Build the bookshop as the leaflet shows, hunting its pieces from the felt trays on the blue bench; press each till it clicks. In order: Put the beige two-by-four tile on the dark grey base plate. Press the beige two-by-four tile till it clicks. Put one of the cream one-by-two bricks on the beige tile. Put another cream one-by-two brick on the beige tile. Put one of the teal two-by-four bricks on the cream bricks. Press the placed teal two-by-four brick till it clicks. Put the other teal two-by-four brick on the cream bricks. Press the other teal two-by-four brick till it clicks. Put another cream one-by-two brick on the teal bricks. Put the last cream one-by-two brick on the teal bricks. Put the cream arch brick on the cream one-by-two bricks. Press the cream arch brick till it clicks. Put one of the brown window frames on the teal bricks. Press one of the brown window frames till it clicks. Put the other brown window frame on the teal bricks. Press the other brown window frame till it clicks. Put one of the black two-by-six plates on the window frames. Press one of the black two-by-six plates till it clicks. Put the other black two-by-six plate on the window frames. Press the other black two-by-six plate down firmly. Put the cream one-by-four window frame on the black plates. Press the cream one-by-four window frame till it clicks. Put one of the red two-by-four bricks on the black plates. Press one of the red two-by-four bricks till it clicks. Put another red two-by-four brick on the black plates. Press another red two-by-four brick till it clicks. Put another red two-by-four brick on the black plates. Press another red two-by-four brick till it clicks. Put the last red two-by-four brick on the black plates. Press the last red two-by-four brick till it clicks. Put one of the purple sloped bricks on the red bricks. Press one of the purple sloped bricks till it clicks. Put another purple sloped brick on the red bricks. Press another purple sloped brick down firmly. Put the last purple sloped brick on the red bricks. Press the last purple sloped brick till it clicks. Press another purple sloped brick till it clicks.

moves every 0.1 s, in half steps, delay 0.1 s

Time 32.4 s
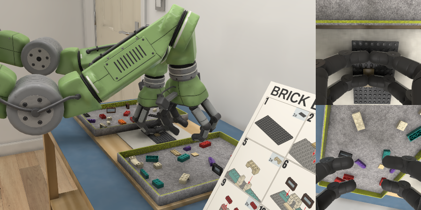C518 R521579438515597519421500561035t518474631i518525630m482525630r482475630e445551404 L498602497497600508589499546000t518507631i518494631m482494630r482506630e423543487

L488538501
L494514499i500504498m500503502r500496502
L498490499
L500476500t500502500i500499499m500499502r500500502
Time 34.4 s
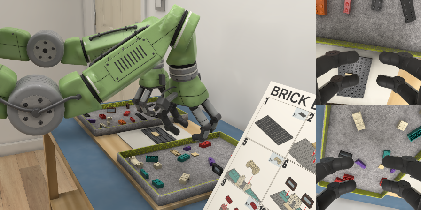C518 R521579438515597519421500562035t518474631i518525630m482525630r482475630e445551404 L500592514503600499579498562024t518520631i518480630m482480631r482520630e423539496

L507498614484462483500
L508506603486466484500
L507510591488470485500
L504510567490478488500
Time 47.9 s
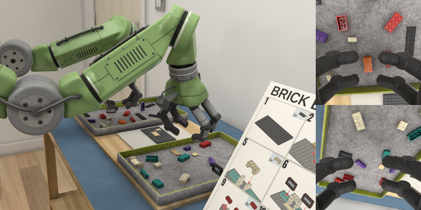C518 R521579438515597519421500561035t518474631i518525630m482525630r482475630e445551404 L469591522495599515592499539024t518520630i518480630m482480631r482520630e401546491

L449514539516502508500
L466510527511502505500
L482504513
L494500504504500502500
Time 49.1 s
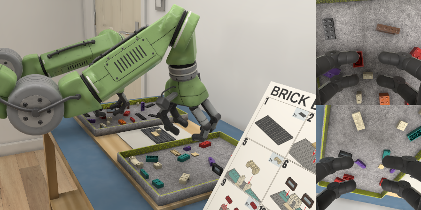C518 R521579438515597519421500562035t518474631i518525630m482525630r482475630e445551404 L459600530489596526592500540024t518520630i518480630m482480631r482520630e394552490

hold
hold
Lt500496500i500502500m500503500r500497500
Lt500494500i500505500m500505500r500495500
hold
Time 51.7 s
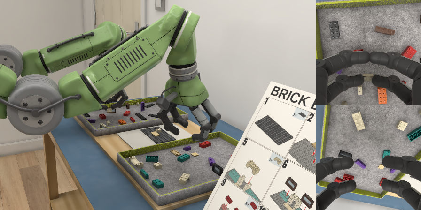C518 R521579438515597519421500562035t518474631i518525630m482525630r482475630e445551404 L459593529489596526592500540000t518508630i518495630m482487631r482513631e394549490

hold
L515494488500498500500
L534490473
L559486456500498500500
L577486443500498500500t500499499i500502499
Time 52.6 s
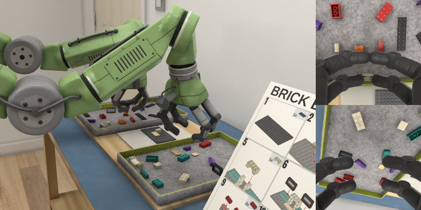C518 R521579438515597519421500562035t518474631i518525630m482525630r482475630e445551404 L480591514487596526591501542000t518508630i518495630m482487631r482513631e413542488

L592514430499496497500
L581520438
L555526459499498497500
L529528479
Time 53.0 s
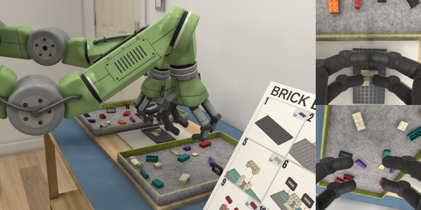C518 R521579438515597519421500562035t518474631i518525630m482525630r482475630e445551404 L499593500486596525589501545000t518508630i518495630m482487631r482513631e431535484

L510520494
L500508500
hold
hold
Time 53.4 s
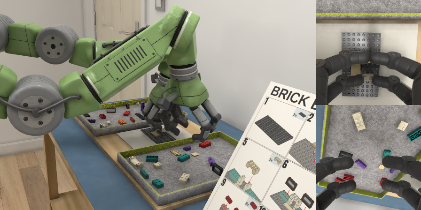C518 R521579438515597519421500562035t518474631i518525630m482525630r482475630e445551404 L504597497487596525589500545000t518508630i518495630m482487631r482513631e435534482

hold
L496510498
L493518496501500498500
hold
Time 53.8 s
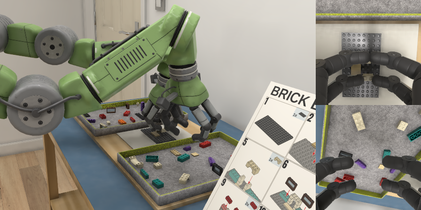C518 R521579438515597519421500562035t518474631i518525630m482525630r482475630e445551404 L504598497487596525589500545000t518508630i518495630m482487631r482513631e434535483

L496502500
L496502500
L496502498
hold
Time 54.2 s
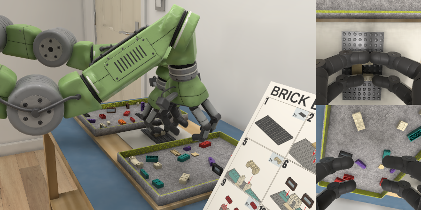C518 R521579438515597519421500562035t518474631i518525630m482525630r482475630e445551404 L503600497488596525589499545000t518508630i518495630m482487631r482513631e433536482

L496502500
hold
hold
hold
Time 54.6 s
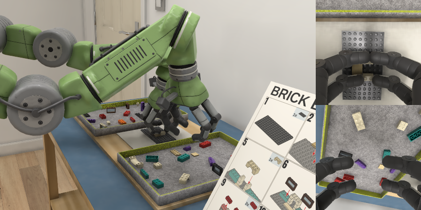C518 R521579438515597519421500562035t518474631i518525630m482525630r482475630e445551404 L503600496488596525589499545000t518508630i518495630m482487630r482513631e433536482

L497498501
L497496501
hold
L496496500
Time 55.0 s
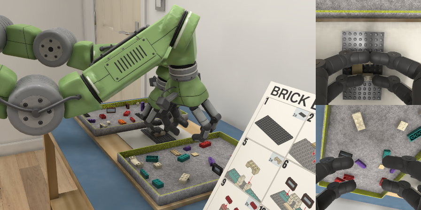C518 R521579438515597519421500562035t518474631i518525630m482525630r482475630e445551404 L503600496488596525589499545000t518508630i518495630m482487631r482513631e433536482

hold
hold
hold
L499502502495502497500
L496506503492502494500
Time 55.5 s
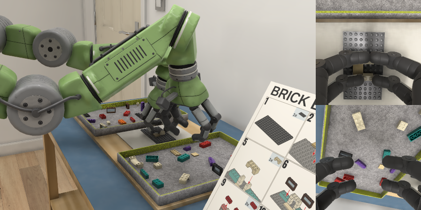C518 R521579438515597519421500562035t518474631i518525630m482525630r482475630e445551404 L503599496488596525589499545000t518508630i518495630m482487631r482513631e433536482

L496504503494500495500
hold
hold
L495502502
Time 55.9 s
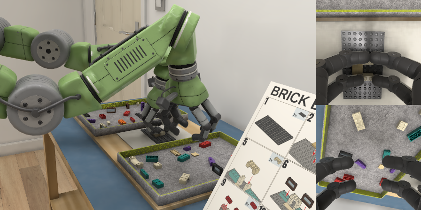C518 R521579438515597519421500562035t518474631i518525630m482525630r482475630e445551404 L503600496491597522589498545000t518508630i518495630m482487631r482513631e431537483

hold
L496502500
hold
L497500501
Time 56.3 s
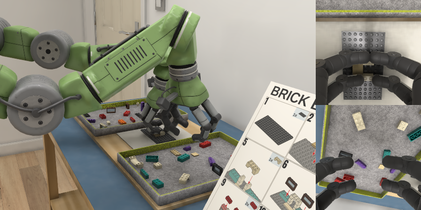C518 R521579438515597519421500562035t518474631i518525630m482525630r482475630e445551404 L503600497491597522589498545000t518508630i518495630m482487631r482513631e431538483

hold
hold
hold
L497504501
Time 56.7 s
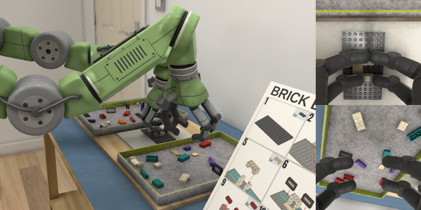C518 R521579438515597519421500562035t518474631i518525630m482525630r482475630e445551404 L503600497491597522589499545000t518508630i518495630m482487631r482513631e431538483

L495510502
L492520503
L491530504
L489530503
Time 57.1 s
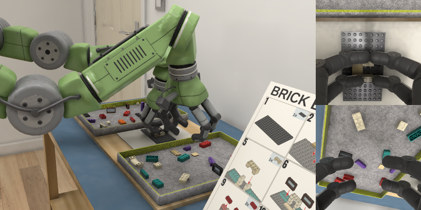C518 R521579438515597519421500562035t518474631i518525630m482525630r482475630e445551404 L503601497492597522589498545000t518508630i518495630m482486629r482513629e431538483

L492520503
L496506500
L498492499501500503500
L500490500t500501499i500499499m500501501r500497499
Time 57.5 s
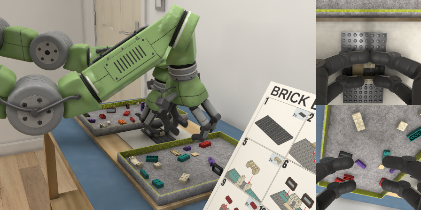C518 R521579438515597519421500562035t518474631i518525630m482525630r482475630e445551404 L502602497491597521589498545000t518508630i518495630m482487629r482515630e431538484

Lt500506500i500492500m500498501r500501500
Lt500509500i500488500m500496500r500504500
Lt500508501i500489501m500496501
hold
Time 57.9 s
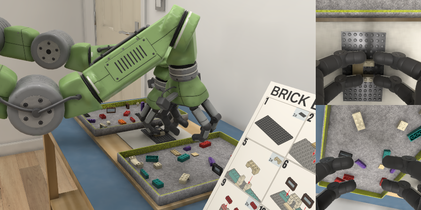C518 R521579438515597519421500561035t518474631i518525630m482525630r482475630e445551404 L503601497491597521589499545011t518514630i518487630m482485630r482516630e431538483

hold
hold
L497496501
L497482501
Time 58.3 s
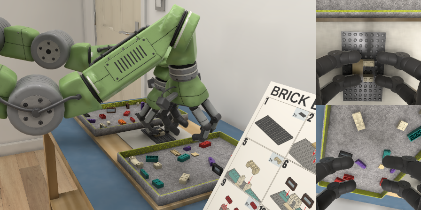C518 R521579438515597519421500562035t518474631i518525630m482525630r482475630e445551404 L503601497491597521589499545019t518517631i518483631m482483631r482518631e431538483

L496468500
L498462499
L498466499
L497478501
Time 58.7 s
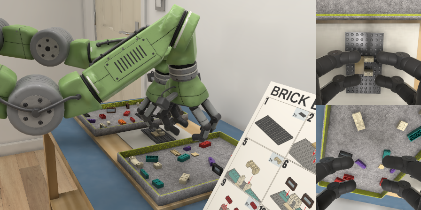C518 R521579438515597519421500562035t518474631i518525630m482525630r482475630e445551404 L503595497491597521589499545019t518518631i518482631m482483631r482518631e431536483

hold
hold
hold
R491512518493504505500t500506500i500495500m500495500r500505500 L486490515497490496500t500503500i500498500m500497500r500502500
R484528535485508512500 L472480533496478491500
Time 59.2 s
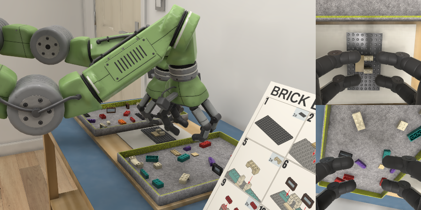C518 R521579438515597519421500562035t518474631i518525630m482525630r482475630e445551404 L503593497491597521589499545019t518518631i518482631m482483631r482518631e431535483

R479550550479510519500 L455470558490460484500t500502500i500498500r500502500e450516533
R477564553477512518500t500502499i500494498m500494498r500506498 L441466575486446479500
R479562545481510515500t500499500i500499500m500499500r500501500 L431466590483438476500
R484546530488506510500t500500499i500496499m500496499r500504499 L424468596483432476500
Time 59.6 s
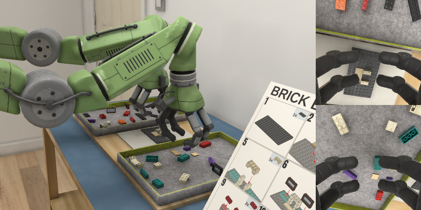C518 R517589446504600506425499567024t518480631i518520630m482520630r482480630e448549410 L495588507496599514575494566023t518520631i518480631m482480631r482520631e421537489

R493524514495504504500t500505497i500491496m500491496r500509496 L420472598483428476500
Rt500501500i500501501m500501501r500499501 L420478598484428474500
R499498497500500500500t500499501 L426488592484432474500
L435494583485440477500
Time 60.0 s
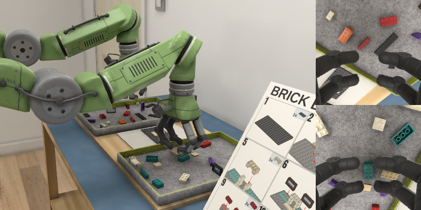C518 R516595451500600500428500569015t518483628i518514628m482514628r482486628e450549413 L480583526511599503533493594024t518520631i518480631m482480631r482520631e404540496

R498498499 L449498564489454483500
L466500543494468490500
L482500522497484496500
hold
